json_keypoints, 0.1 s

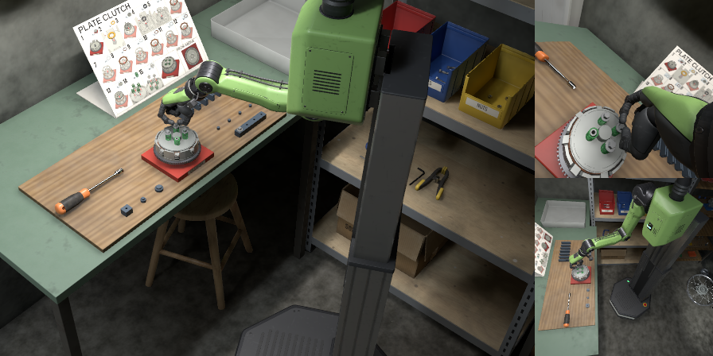R 489 -249 968, 0 0 -100, 96 -28 0, 0, tips 13 37 107, 24 54 109, 7 44 70, -10 42 62. Base. Camera -66 1304 2317, 13 -71 -69, -98 -21 4
{"arm": {"points": [488.3, -249.1, 1087.8, 479.2, -245.9, 967.8, 498.4, -251.5, 967.8], "thumb": [12.9, 36.6, 107.0], "index": [24.5, 54.0, 108.8], "middle": [6.9, 44.0, 70.5], "ring": [-10.2, 41.6, 62.1]}, "base": [0.0, 0.0, 0.000]}

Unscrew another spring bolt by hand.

{"arm": {"points": [488.3, -249.0, 1086.5, 478.9, -245.9, 966.5, 498.1, -251.5, 966.5], "thumb": [6.9, 34.6, 106.0], "index": [27.5, 56.0, 107.8], "middle": [6.8, 44.1, 69.8], "ring": [-10.2, 41.6, 61.8]}}
